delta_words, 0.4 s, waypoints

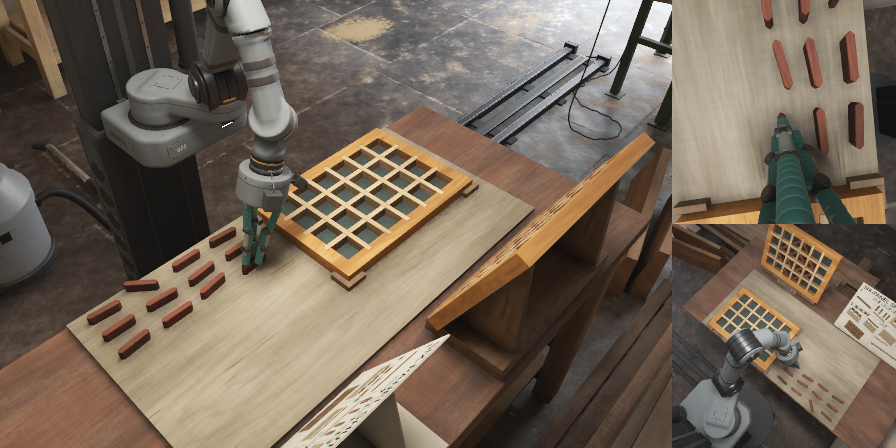R -166 918 865, -19 95 -25, -97 -15 19, 15. Base. Camera 963, 0 69 72, 100 -1 0

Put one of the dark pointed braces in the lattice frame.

R up 40 ccw 1 close 7 B500501500
